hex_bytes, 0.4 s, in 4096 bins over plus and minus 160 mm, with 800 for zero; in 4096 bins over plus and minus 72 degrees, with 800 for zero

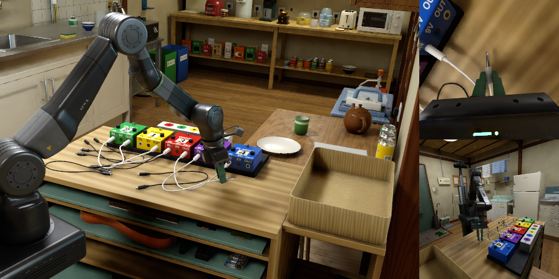R 74 681 1379, 25 97 8, 32 0 -95, 13. Base. Camera 720, 2 37 93, 100 -5 0

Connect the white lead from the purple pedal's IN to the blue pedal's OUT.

A2D7B366F8AA802580FFF800800800
